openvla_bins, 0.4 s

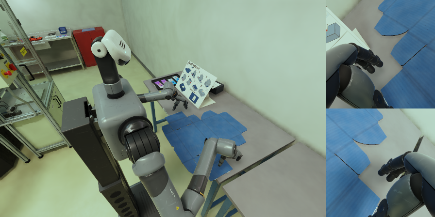R 357 287 834, -3 80 60, 84 -31 45, 90, tips 17 -7 124, 28 100 125, 6 100 125, -17 100 121. L 135 -4 1201, -4 78 62, -95 16 -26, 89, tips 17 6 124, 28 -100 125, 6 -100 125, -17 -100 121. Base. Camera 1737, -5 -76 -64

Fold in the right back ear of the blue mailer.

143 118 118 163 115 155 218 128 135 129 128 124 129 128 126 128 128 125 128 137 165 87 129 126 119 208 128 123 128 127 134 128 128 134 128 128 134 128 128 128 128
